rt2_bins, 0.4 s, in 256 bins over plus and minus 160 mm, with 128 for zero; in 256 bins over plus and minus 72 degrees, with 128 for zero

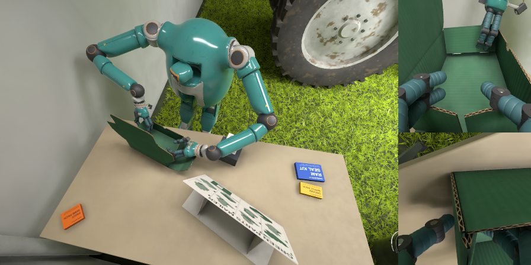R 386 -160 39, 35 15 -93, -1 99 15, 29, tips 0 -21 144, 12 27 147, -12 23 146. L 431 71 85, 6 -94 -34, -99 -1 -15, 42, tips 0 29 145, 12 -30 146, -12 -31 146. Base. Camera 787 402 898, -50 -25 -83, -44 90 0

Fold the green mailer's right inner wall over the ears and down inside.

0 127 125 131 152 127 137 234 128 133 127 128 123 127 128 124 127 128 128 128 128 128 128 166 128 128 128 128 128 128 128 128 128 128 128 128
